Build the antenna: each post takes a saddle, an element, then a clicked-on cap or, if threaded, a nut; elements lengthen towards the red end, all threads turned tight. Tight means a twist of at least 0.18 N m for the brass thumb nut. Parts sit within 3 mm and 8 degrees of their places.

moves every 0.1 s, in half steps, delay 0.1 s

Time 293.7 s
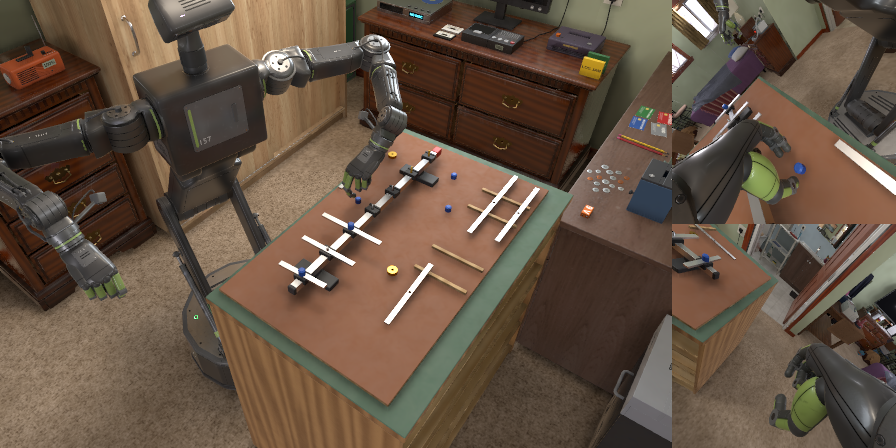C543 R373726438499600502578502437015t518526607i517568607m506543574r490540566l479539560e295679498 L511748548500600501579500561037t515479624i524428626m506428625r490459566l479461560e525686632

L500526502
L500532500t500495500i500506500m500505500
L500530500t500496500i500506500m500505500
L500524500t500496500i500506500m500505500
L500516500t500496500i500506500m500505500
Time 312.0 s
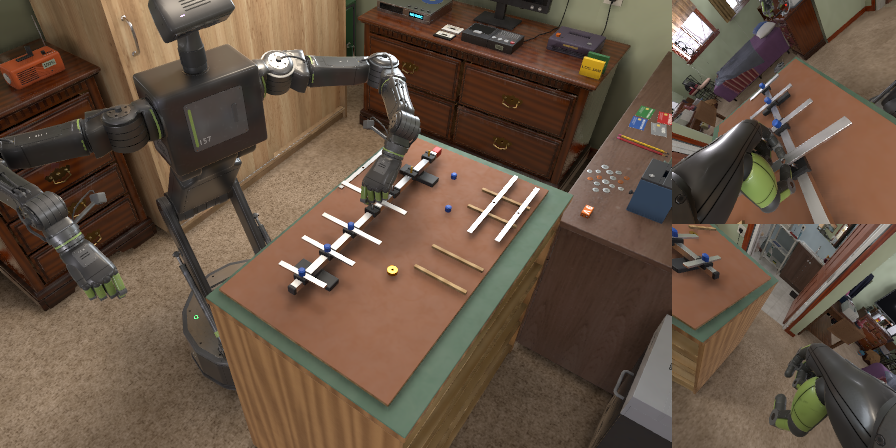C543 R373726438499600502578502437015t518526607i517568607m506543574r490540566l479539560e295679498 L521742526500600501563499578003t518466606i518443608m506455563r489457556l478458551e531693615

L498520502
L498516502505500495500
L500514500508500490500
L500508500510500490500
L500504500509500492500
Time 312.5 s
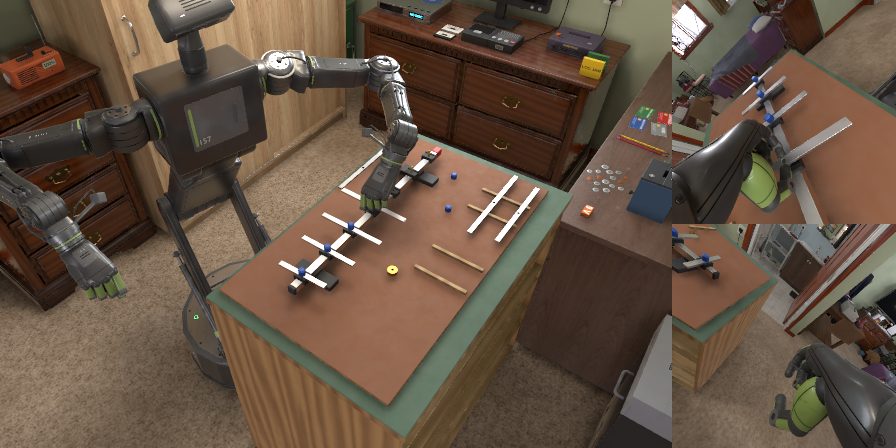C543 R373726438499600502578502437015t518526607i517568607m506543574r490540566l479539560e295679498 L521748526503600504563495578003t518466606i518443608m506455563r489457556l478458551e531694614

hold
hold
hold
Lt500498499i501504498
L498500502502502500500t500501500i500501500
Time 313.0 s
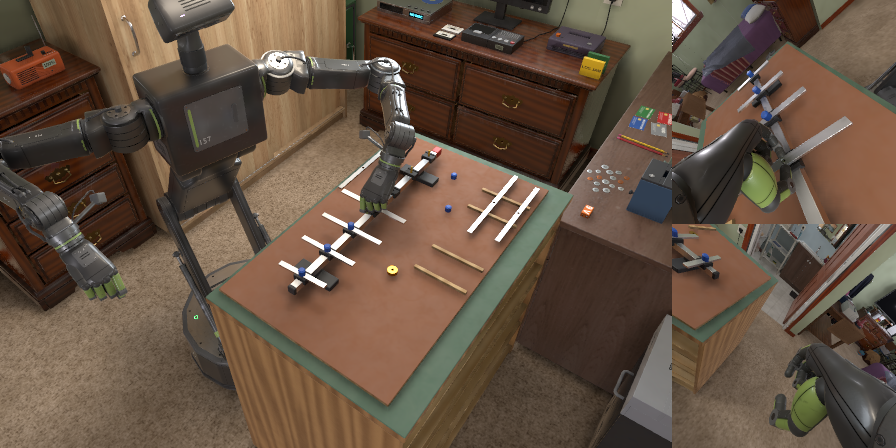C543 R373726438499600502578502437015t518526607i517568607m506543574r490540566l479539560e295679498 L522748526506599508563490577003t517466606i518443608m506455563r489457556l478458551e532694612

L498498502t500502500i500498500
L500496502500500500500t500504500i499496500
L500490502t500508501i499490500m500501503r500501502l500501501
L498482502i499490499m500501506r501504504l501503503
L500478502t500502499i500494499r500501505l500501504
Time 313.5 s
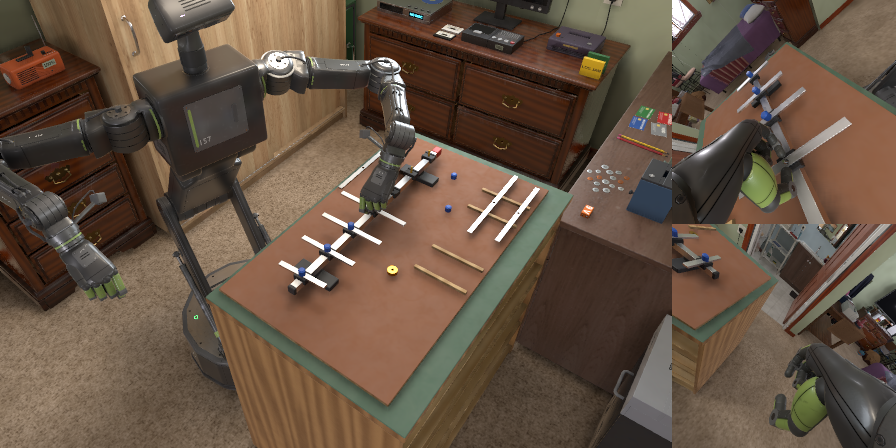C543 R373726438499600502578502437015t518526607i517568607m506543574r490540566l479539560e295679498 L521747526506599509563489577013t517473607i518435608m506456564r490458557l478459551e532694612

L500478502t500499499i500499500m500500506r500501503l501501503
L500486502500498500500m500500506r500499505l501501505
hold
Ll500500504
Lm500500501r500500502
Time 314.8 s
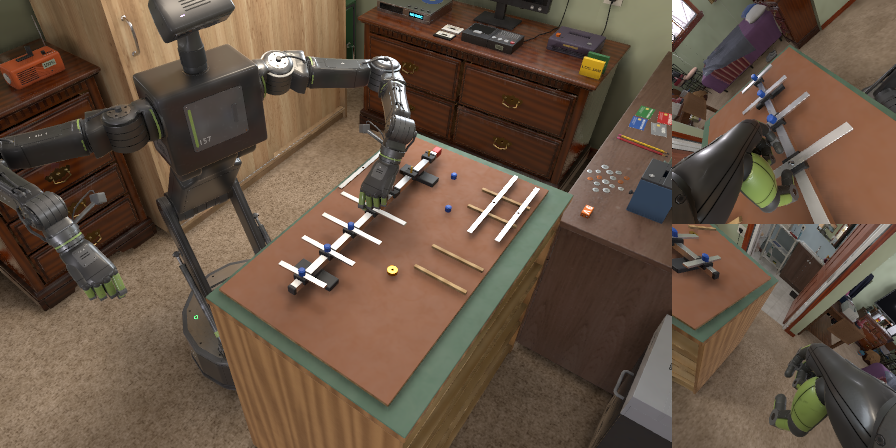C543 R373726438499600502578502437015t518526607i517568607m506543574r490540566l479539560e295679498 L521743526506599509562489577015t517474607i517432608m506456574r490460566l478461560e532693612

L500464502
L500456502
L498462502
L498474502
hold
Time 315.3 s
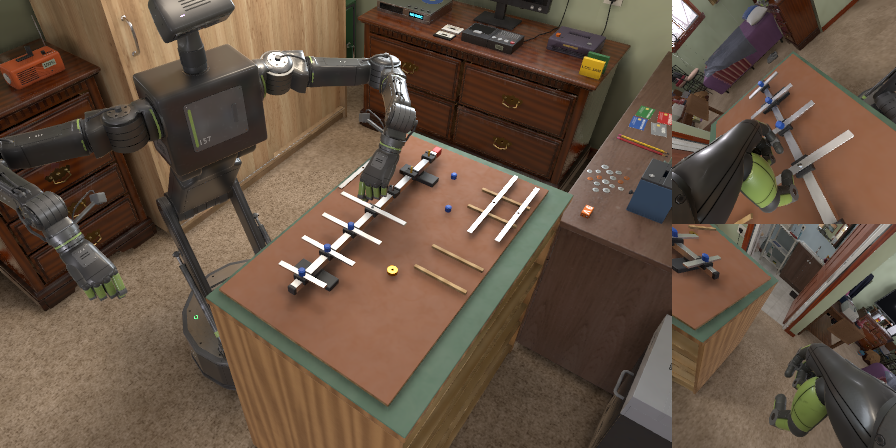C543 R373726438499600502578502437015t518526607i517568607m506543574r490540566l479539560e295679498 L521734526506599509562489577015t517474607i517432608m506456574r490460566l478461560e532690612

L500496500
hold
L500498502
B500501499
B498507500
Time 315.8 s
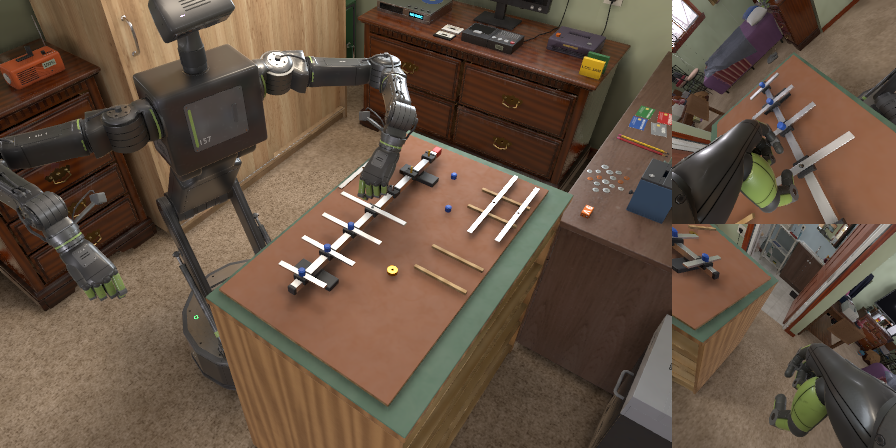C543 R373726438499600502578502437015t518526607i517568607m506543574r490540566l479539560e295679498 L521734525506599509562489577015t517474607i517432608m506456574r490460566l478461560e533690612

B495518501
B492531501
B490542501
B488551502
B486556502
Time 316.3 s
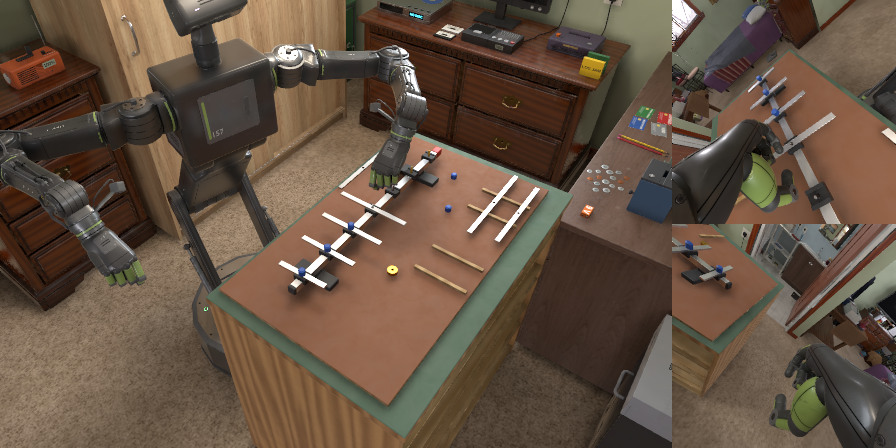C543 R385726453499600502578502438015t518526607i517568607m506543574r490540566l479539560e307679512 L534734541507599509562489578015t517474607i517432608m506456574r490460566l478461560e544690627

B486556502
B486554502
B487549502
B490541501
B493530501
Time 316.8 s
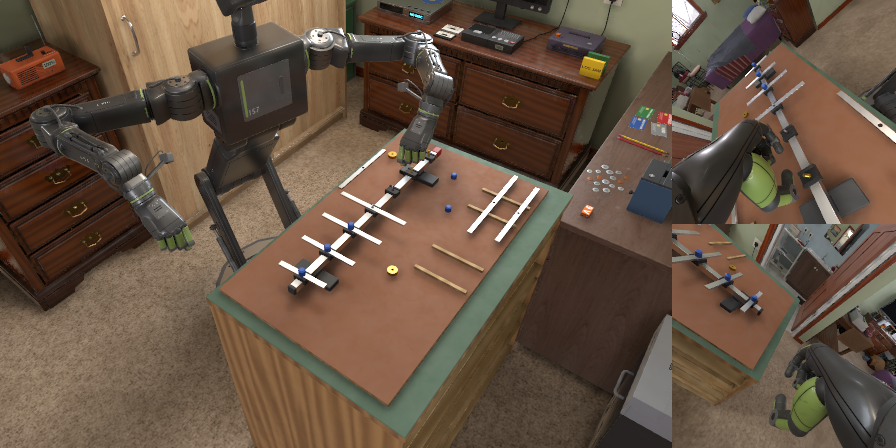C543 R405726476499600501579502438015t518526607i517568607m506543574r490540566l479539560e326679534 L553734565506599509562489578015t517474607i517432608m506456574r490460566l478461560e562690650

B496518501
B498506500
hold
hold
hold
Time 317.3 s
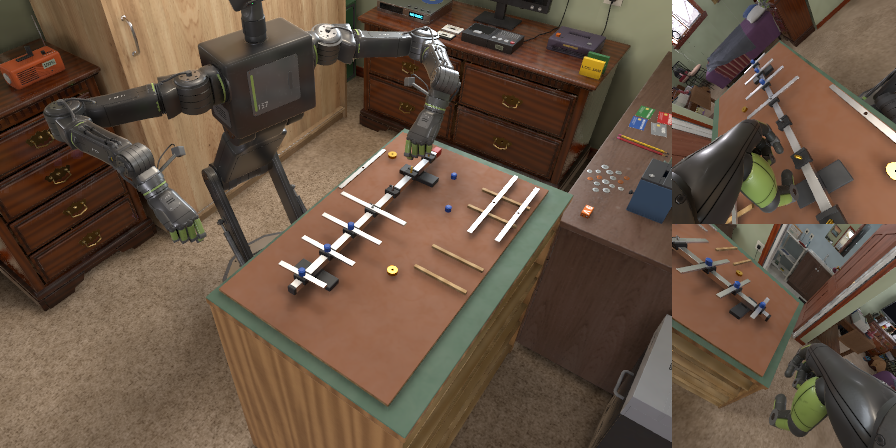C543 R407726478499600502579502438015t518526607i517568607m506543574r490540566l479539560e329679538 L554733567507599509562489578015t517474607i517432608m506456574r490460566l478461560e565690654

hold
hold
hold
hold
hold
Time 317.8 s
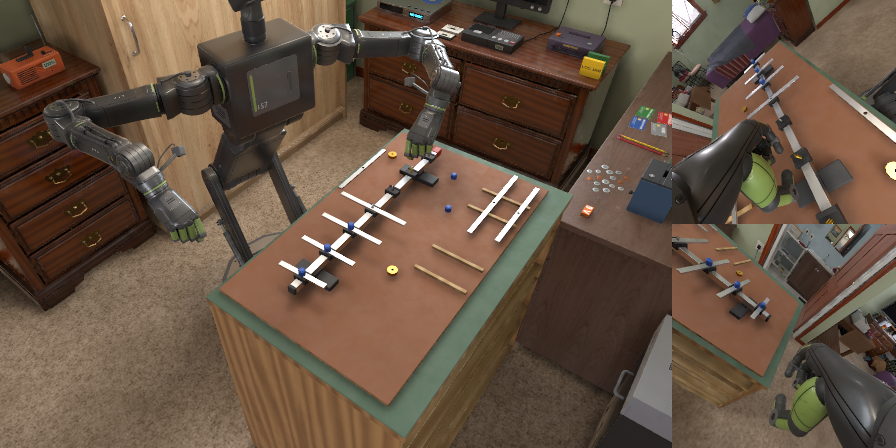C543 R408726479499600502579502438015t518526607i517568607m506543574r490540566l479539560e329679538 L555734568506599509562489578015t517474607i517432608m506456574r490460566l478461560e565690654

L492500503500506500500t499505500i499496500
L487504508498514500500
L476512515498528500500
L465516519498540502500
L457520522498548502500
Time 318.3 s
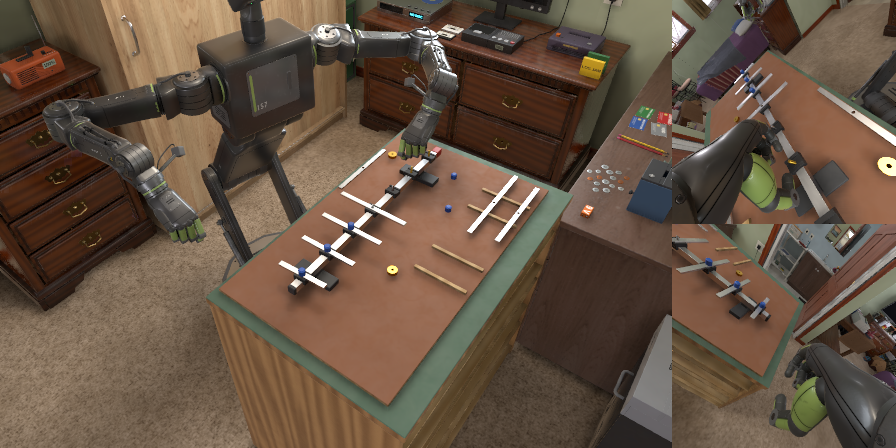C543 R408726479499600502579502438015t518526607i517568607m506543574r490540566l479539560e329679538 L551736570507599507573490568021t517478607i517428608m506456574r490460566l478461560e565691654

L452522525498556502500
L448524526499558504500
L450524525499558504500
L450526527499558504500
L450524525499558504500
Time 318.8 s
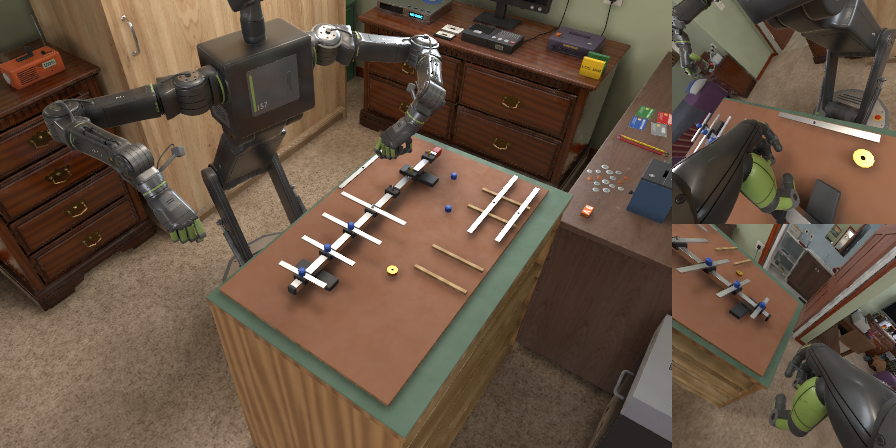C543 R408726479499600502579502438015t518526607i517568607m506543574r490540566l479539560e329679538 L536743577506600501599494515021t516478607i517428608m506456574r490460566l478461560e565696650

L450524525501558504500e501516471
L452524525503558504500e502512465
L452524525503558504500
L452524525501558504500
L456522524501552504500
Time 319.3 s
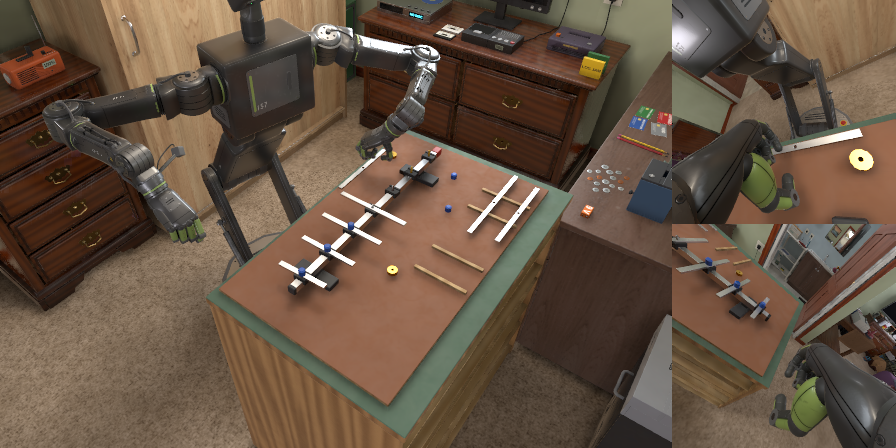C543 R408726479499600502579502438015t518526607i517568607m506543574r490540566l479539560e329679538 L523750583502600499592498460021t516478607i517428608m506456574r490460566l478461560e565701640

L463516521503542504500
L474512515502530502500
L483506509502518502500
L493502505500508502500
L499500504500502500500
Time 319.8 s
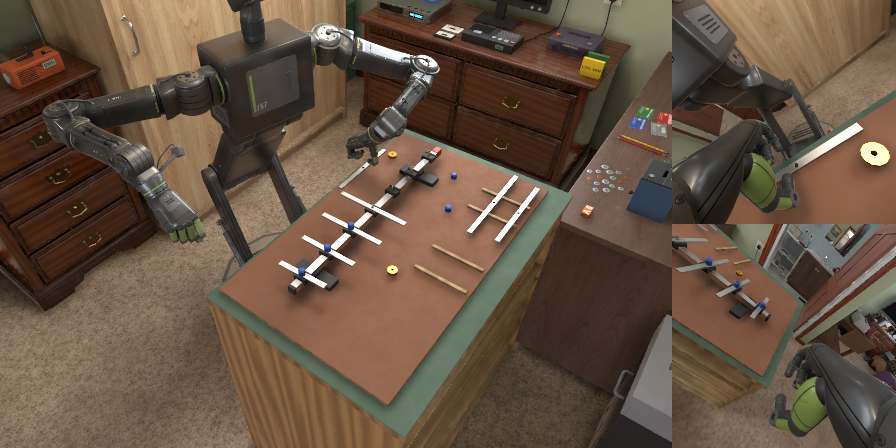C543 R408726479499600502579502438015t518526607i517568607m506543574r490540566l479539560e329679538 L516753586500600500579501438021t516478607i517428608m506456574r490460566l478461560e564705634

hold
hold
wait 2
L502510502t501495500i501505500
L502520502
L500522502i501505500
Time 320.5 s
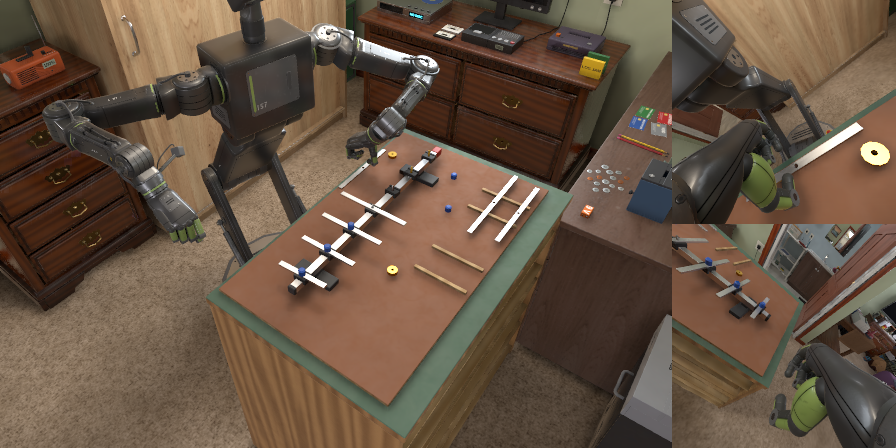C543 R408726479499600502579502438015t518526607i517568607m506543574r490540566l479539560e329679538 L516755587500600501579500438018t517476607i517431608m506456574r490460566l478461560e564706634

L500522502t500498500i500505500
L500522502i500505500
L500522502t500498500i500505500
L500518502t500497500i500505500
L500516502t500496500i500505500
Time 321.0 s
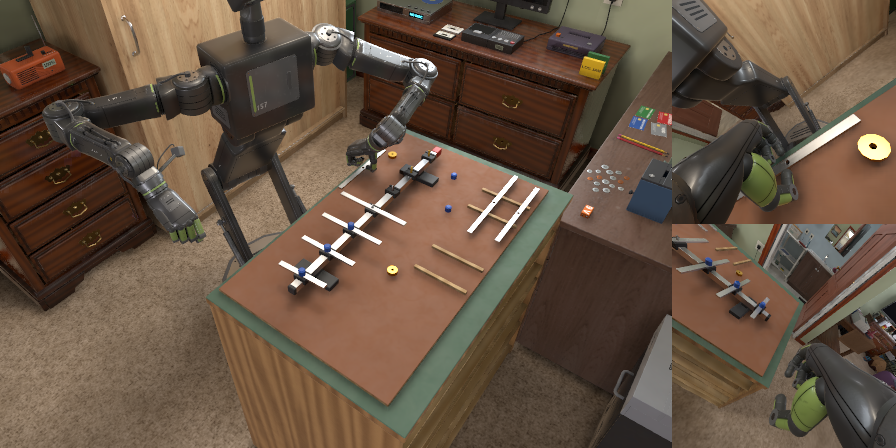C543 R408726479499600502579502438015t518526607i517568607m506543574r490540566l479539560e329679538 L516761587500600501579501438010t517472607i518438608m506456574r490460566l478461560e563708635

L500510502t500496500i501505500
Lt500496500i500501500
Lt500496500i500499500
Lt500499499i500502499
L502504502t501496497i501507497m500500498r500500498l500499498
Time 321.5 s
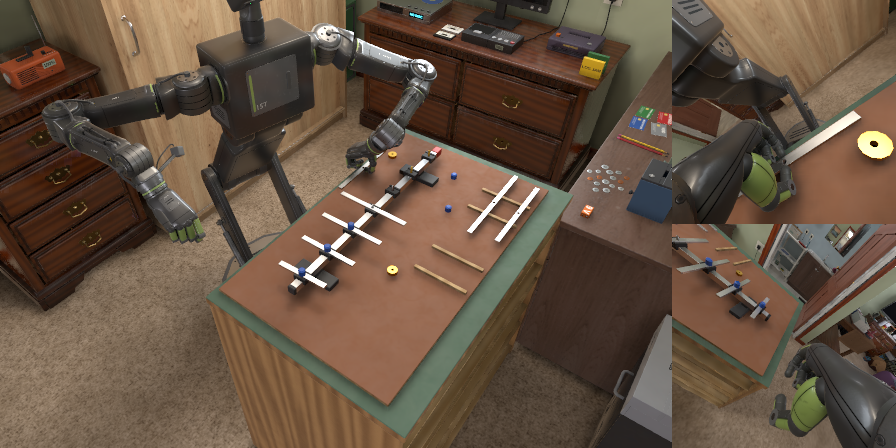C543 R407726479499600502579502438015t518526607i517568607m506543574r490540566l479539560e329679538 L516762587500600501579500438004t517467607i518440607m506456574r490460566l478461559e563709635

Lt501493496i502511495m500500497r500500497l501500497
Lt501492496m500500497r500500497l501499497
Lt501493497i502509497m500500497r500500497l501499497
L502500502m500500497r500500497
L502496502t500494497i501508497m500500497r500500497l500500498
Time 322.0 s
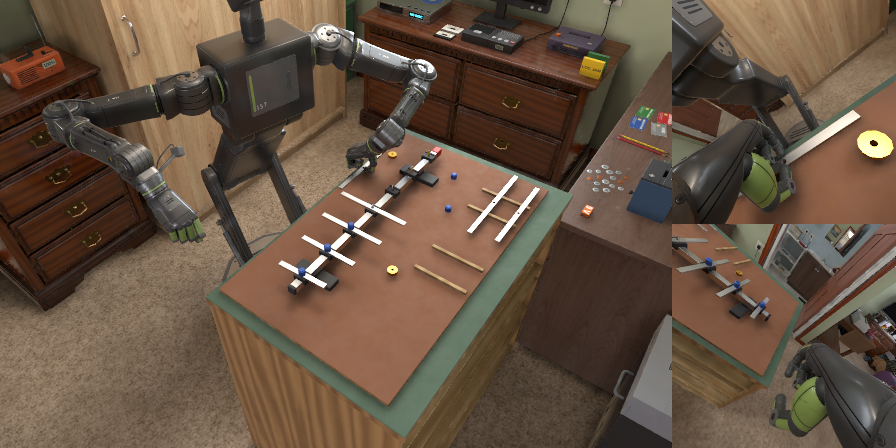C543 R407726479499600502579502438015t518526607i517568607m506543574r490540566l479539560e329679538 L516762587500600501579501438003t518467606i519442607m506456570r490460562l479460555e563709635

L504492501t500496498i500506498m500500497r500500497l500500498
L504482499500498500500i500506497m500500497l500500498
L503470495500494500500m500500497r500499497l500499498
L508462486498482500500m500500497l500499498
L514458475498470500500
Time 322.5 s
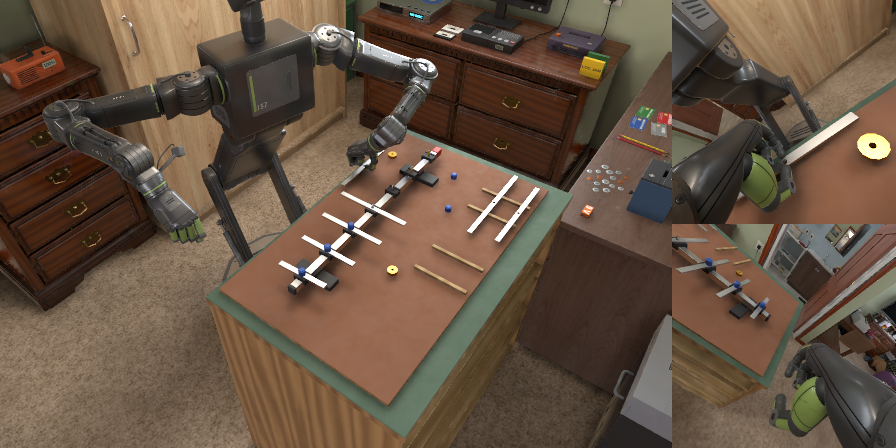C543 R408726479499600502579502438015t518526607i517568607m506543574r490540566l479539560e329679538 L517759586500600501580500440003t518467607i518442608m506456565r490460558l479459553e563707635

L520460464500460500500m500499498r499499499l500499499
L523464457500452502500e507480505
L525466457500448502500e507476507
L524466455500448500500r500498499e505482507
L524466455498448498500
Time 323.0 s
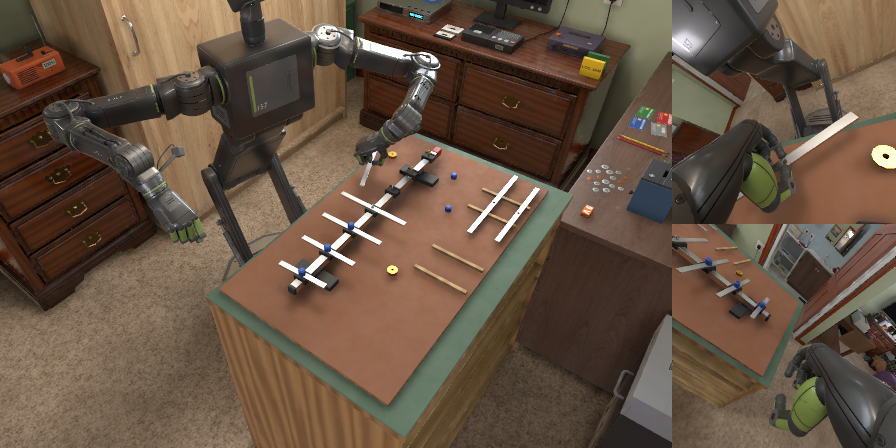C543 R408726479499600502579502438015t518526607i517568607m506543574r490540566l479539560e329680538 L522749576499600501597501475004t518467607i518442608m506455563r490458556l478458551e565702636

L524466455498448500500
L524468455500448500500
L522474455500450500500
L522482455498450500500
L522488455498448500500
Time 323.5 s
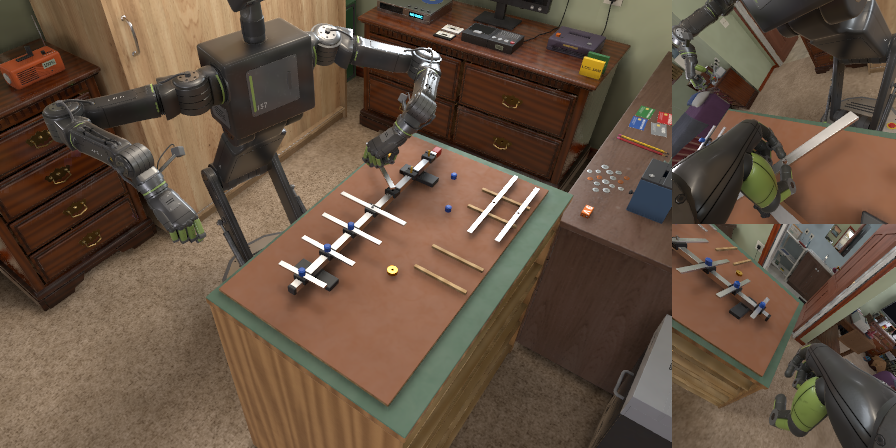C543 R408726479499600502579502438015t518526607i517568607m506543574r490540566l479539560e329679538 L529740561500600501596500529004t518467607i518442608m506455563r490457556l478458551e566699637

L523494457500448500500
L525496457500450498500
L521496460500454498500
L518496464500458500500
L514498475498468500500e502492498
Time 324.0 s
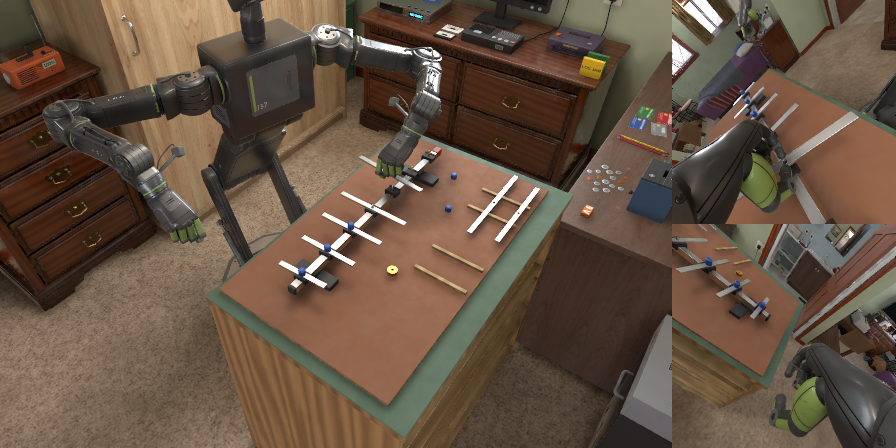C543 R408726479499600502579502438015t518526607i517568607m506543574r490540566l479539560e329679538 L535739549500600501572499570004t518467607i518442608m506455563r490457556l478458551e566699636

L508498486498480500500
L503496495
hold
L500498502500500498500
hold
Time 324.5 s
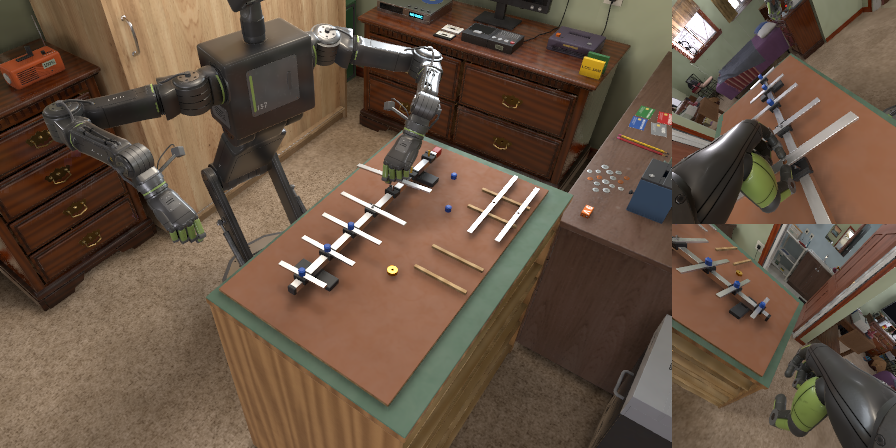C543 R408726479499600502579502438015t518526607i517568607m506543574r490540566l479539560e329679538 L537739545499600500562500578004t518467607i518442608m506455563r490457556l478458551e566698635

hold
hold
hold
L501498506t499496498i501507496
hold
hold
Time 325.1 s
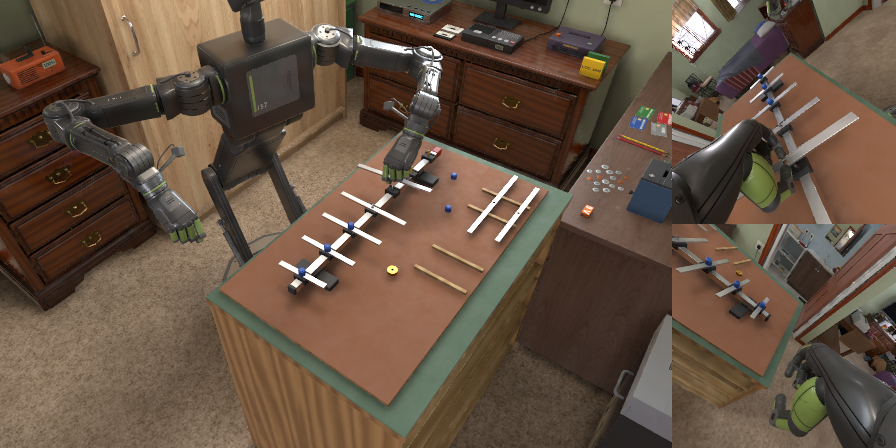C543 R408726479499600502579502438015t518526607i517568607m506543574r490540566l479539560e329679538 L537739546500600500562500578004t517467607i518442608m506455563r490457556l478458551e566698636

hold
L498502502
L498508500500502500500
L500516500
L500522502
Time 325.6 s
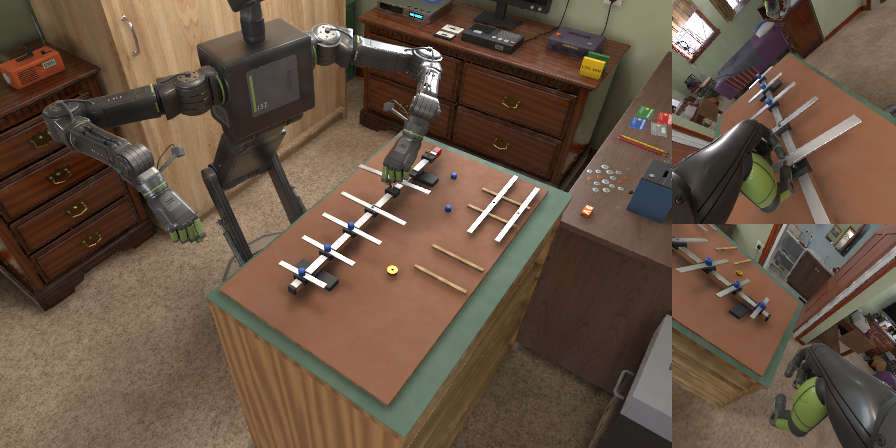C543 R408726479499600502579502438015t518526607i517568607m506543574r490540566l479539560e329679538 L537741545500600501563499578004t517467607i518442608m506455563r490457556l478458551e566698635

L500522502
L500518502502502500500
L498516502505502495500
L498516500509500492500
L500512500509500492500
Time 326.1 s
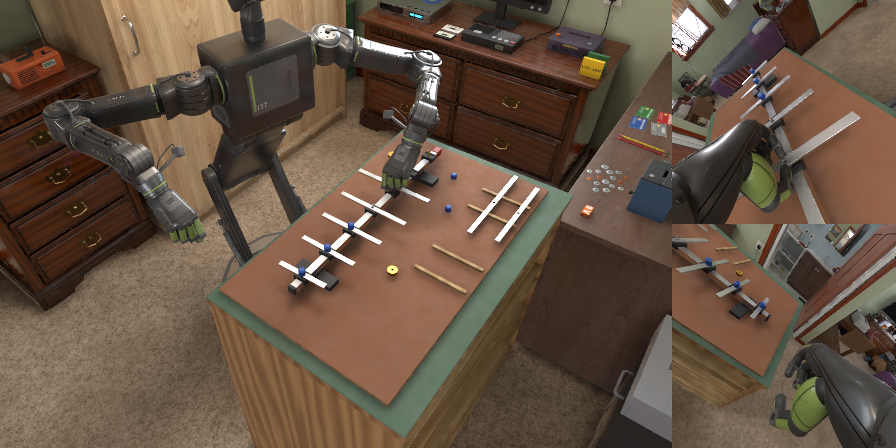C543 R408726479499600502579502438015t518526607i517568607m506543574r490540566l479539560e329679538 L537747545503600505564495577004t517467607i518442608m506455563r490457556l478458551e565700633

L500508502509500492500
hold
hold
hold
Lt500498499i501503498
L498498502500502500500t500501500i500501500
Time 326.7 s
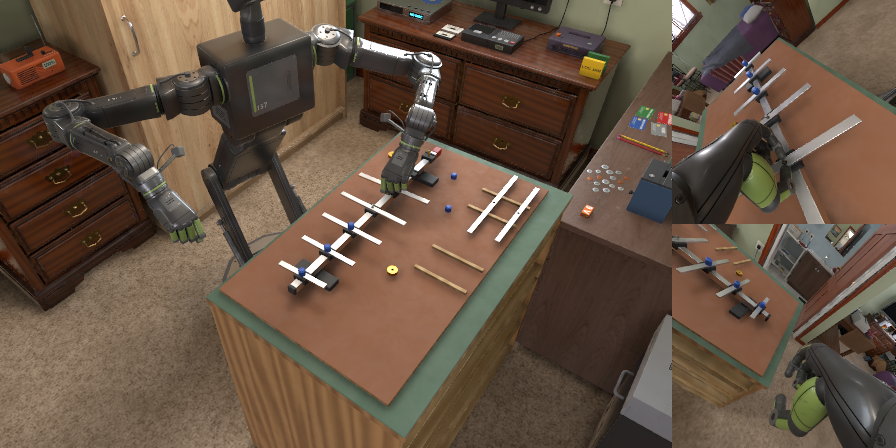C543 R408726479499600502579502438015t518526607i517568607m506543574r490540566l479539560e329679538 L537748545506599509563489577004t517467607i518442608m506455563r490457556l478458551e565700631

L498498502500500500500t500502500i500498500
L500494502t500504500i499496500
L501488504t500507501i499490500m500501503r500501502l500501501
L501482504t500505500m500501507r500504504l501502505
L500478502m500502507r500501505l500501503
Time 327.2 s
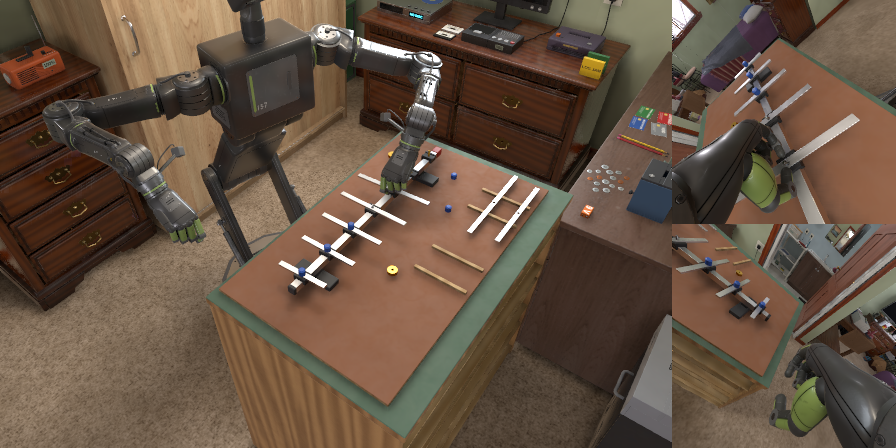C543 R408726479499600502579502438015t518526607i517568607m506543574r490540566l479539560e329679538 L537747546506599509563489577013t517473607i518435608m506456564r490458557l478459552e565699631

L500476502t500500499m500501507r500501503l501501505
Lm500500505r500499504l501501504
L500494502
L500498502r500500503l500501502
Lm500500501r500500502
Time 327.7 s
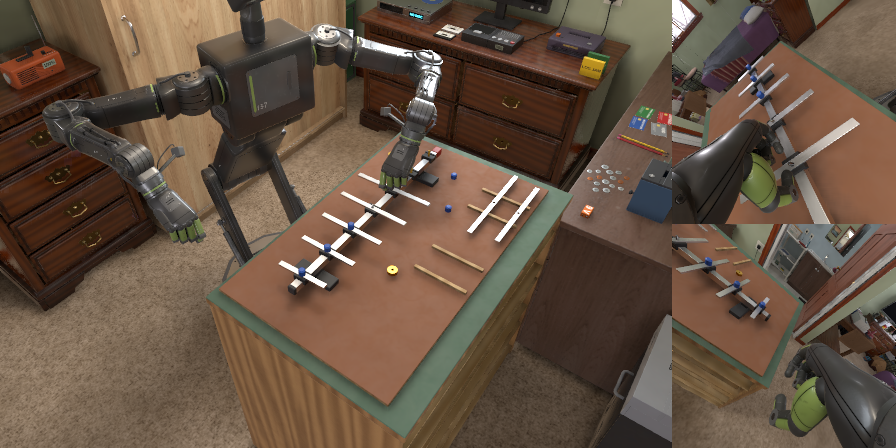C543 R408726479499600502579502438015t518526607i517568607m506543574r490540566l479539560e329679538 L537743545506599509563489577015t517474607i517432608m506457573r490459563l479461558e566698631

Ll500500501
Lr500501501
L498496502r500501501
L498488502
L501474504
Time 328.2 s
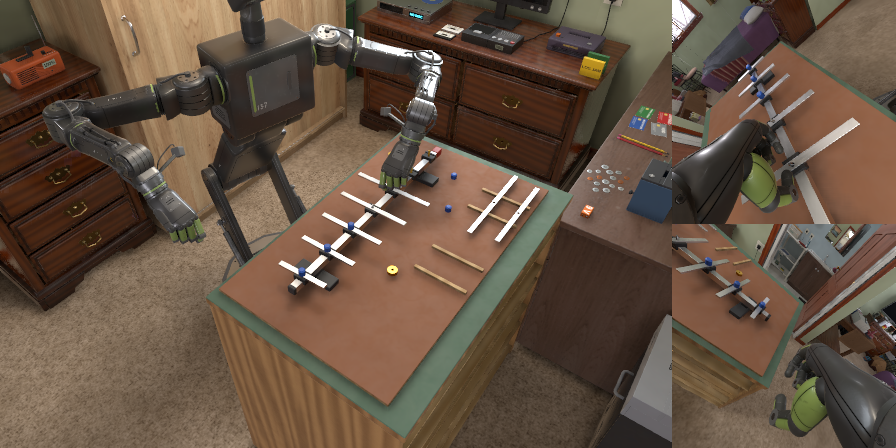C543 R408726479499600502579502438015t518526607i517568607m506543574r490540566l479539560e329679538 L537742545506599509563489577015t517474606i517432608m506457574r490460566l479461559e566698630

L501460504
L500456502
L500466502
L501478504
hold
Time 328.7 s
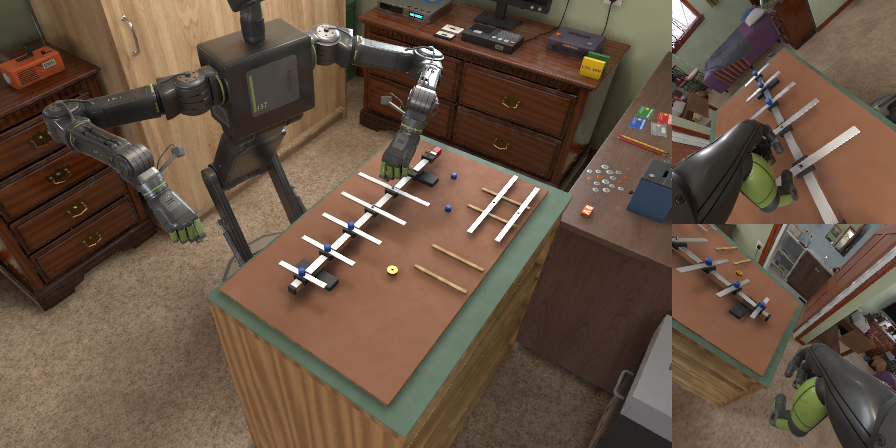C543 R408726479499600502579502438015t518526607i517568607m506543574r490540566l479539560e329679538 L537734545506599509563489577015t517474606i517432608m506457574r490460566l479461559e566695630

L500496502
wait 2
Li500500501
Lt501504507i499494509m499500508
Lt501516516i501480516m498492528
Lt499529516i503469514m499465545
Lt498532509i504471506m500443540
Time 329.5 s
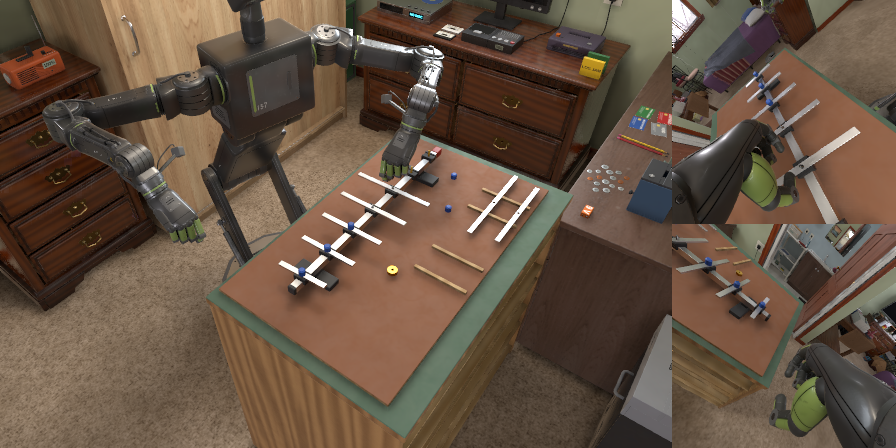C543 R408726479499600502579502438015t518526607i517568607m506543574r490540566l479539560e329679538 L537733545506599509563489577025t518480615i516423619m506457586r490460566l479461559e566695630

Li506484500m500454521
Lt499509499i504494499m502472503
Lt499504499m501487499
Li501500500
B499502499
